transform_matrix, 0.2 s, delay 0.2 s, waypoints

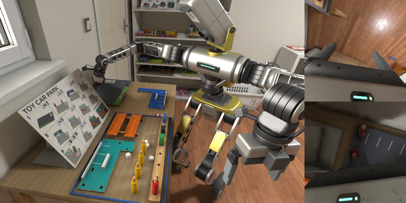R 409 -584 77, 34 -17 -92, -44 -90 0, 21. L 531 347 241, 0 0 -100, -75 66 0, 110. Base. Camera 901 355 613, -64 -57 -51, -67 74 2
right matrix: 0.832 -0.435 0.344 0.409 -0.402 -0.900 -0.165 -0.584 0.382 -0.001 -0.924 0.077; gripper: 0.021
left matrix: -0.657 -0.754 0.002 0.531 -0.754 0.657 -0.005 0.347 0.002 -0.004 -1.000 0.241; gripper: 0.110
base: 0.000 0.000 0.000

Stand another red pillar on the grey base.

right matrix: 0.834 -0.429 0.345 0.408 -0.398 -0.903 -0.160 -0.584 0.381 -0.004 -0.925 0.068; gripper: 0.000
left matrix: -0.666 -0.746 0.000 0.531 -0.746 0.666 0.000 0.347 0.000 -0.001 -1.000 0.240
